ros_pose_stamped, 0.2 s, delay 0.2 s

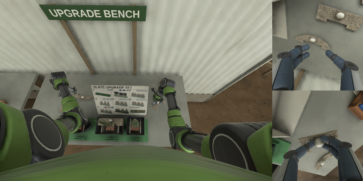R 426 -167 106, -2 -10 -99, 60 -79 7, 16, tips 0 -15 145, 12 17 146, -12 18 146. L 486 541 144, 3 -15 -99, -10 98 -15, 42, tips 0 30 145, 12 -29 147, -12 -29 146. Base. Camera 96 2 1021, 43 1 -90, 2 -100 0
right_pose: {position: {x: 0.4261, y: -0.1672, z: 0.1063}, orientation: {x: 0.947, y: 0.318, z: -0.025, w: 0.044}}
right_gripper: {position: 0.0160}
right_thumb: {thumb_x: 0.0000, thumb_y: -0.0154, thumb_z: 0.1447}
right_index: {index_x: 0.0115, index_y: 0.0172, index_z: 0.1463}
right_middle: {middle_x: -0.0115, middle_y: 0.0181, middle_z: 0.1464}
left_pose: {position: {x: 0.4862, y: 0.5410, z: 0.1437}, orientation: {x: -0.052, y: 0.996, z: -0.077, w: 0.010}}
left_gripper: {position: 0.0424}
left_thumb: {thumb_x: 0.0000, thumb_y: 0.0303, thumb_z: 0.1452}
left_index: {index_x: 0.0115, index_y: -0.0293, index_z: 0.1468}
left_middle: {middle_x: -0.0115, middle_y: -0.0291, middle_z: 0.1464}
base: {forward: 0.0000, left: 0.0000, turn_left: 0.000}

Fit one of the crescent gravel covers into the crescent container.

right_pose: {position: {x: 0.3695, y: -0.1095, z: 0.1931}, orientation: {x: 0.994, y: 0.093, z: -0.040, w: 0.036}}
right_gripper: {position: 0.0015}
right_thumb: {thumb_x: 0.0000, thumb_y: -0.0027, thumb_z: 0.1396}
right_index: {index_x: 0.0115, index_y: 0.0077, index_z: 0.1432}
right_middle: {middle_x: -0.0115, middle_y: 0.0077, middle_z: 0.1433}
left_pose: {position: {x: 0.4933, y: 0.5000, z: 0.0719}, orientation: {x: -0.040, y: 0.997, z: -0.032, w: 0.053}}
left_gripper: {position: 0.0427}
left_thumb: {thumb_x: 0.0000, thumb_y: 0.0305, thumb_z: 0.1453}
left_index: {index_x: 0.0115, index_y: -0.0297, index_z: 0.1469}
left_middle: {middle_x: -0.0115, middle_y: -0.0293, middle_z: 0.1462}
base: {forward: -0.0001, left: 0.0000, turn_left: 0.000}
